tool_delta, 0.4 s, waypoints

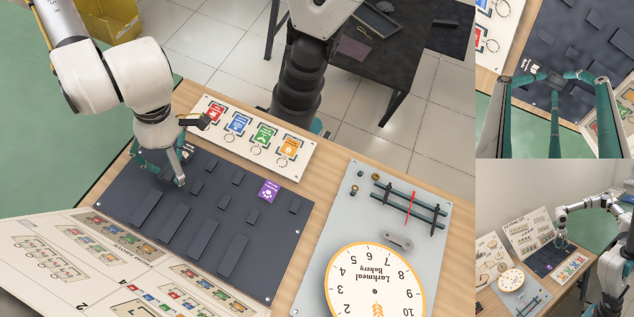R -121 624 328, 0 100 0, -46 0 -89, 42, tips 0 -27 199, 24 13 200, -24 14 199. Camera 644, 3 87 50, 100 -4 0

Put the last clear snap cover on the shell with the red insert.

R500500500500500499487t500507498i490495497m508495498
